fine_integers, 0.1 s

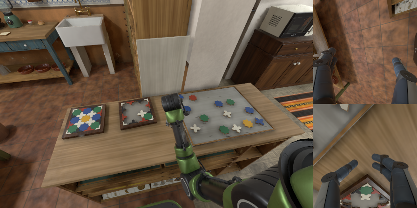R 531 -197 867, -1 1 -100, -82 57 2, 32, tips 0 -25 145, 12 24 147, -12 24 147. L 166 492 650, 13 42 -90, -27 -85 -44, 126, tips 0 75 145, 12 -74 147, -12 -74 146. Base. Head -12 47. Camera 110 -16 1499, 67 -14 -73, -21 -98 0
53149,-19744,86652,14599,-27779,-245,3220,0,-2512,14536,1152,2421,14665,-1151,2416,14671,16567,49173,65008,-26564,4144,-971,12610,0,7503,14508,1151,-7412,14679,-1152,-7378,14648,0,0,0,-2095,8216

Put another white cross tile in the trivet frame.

50066,-28373,86417,10369,-29535,-189,3214,0,-2458,14524,1152,2378,14659,-1151,2373,14665,16574,49175,65006,-26561,4144,-961,12610,0,7522,14500,1151,-7390,14611,-1152,-7390,14617,-4,5,2,-2092,8215
